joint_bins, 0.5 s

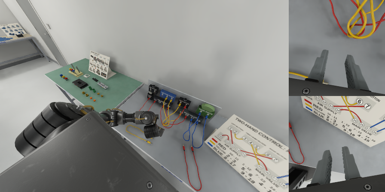R joints 100 60 -101 111 -73 -2 112, 518 -381 342, 22 11 -97, 48 -88 1, 20. L joints 24 27 -52 114 -78 -85 141, 441 184 109, 57 8 -82, 14 -99 0, 32. Torso joints 915. Base. Head 39 46. Camera 114 50 810, 54 44 -72, 63 -78 0

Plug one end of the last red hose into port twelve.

128 128 128 128 128 128 128 47 143 79 84 90 177 93 116 73 128 128 128 128 128 128
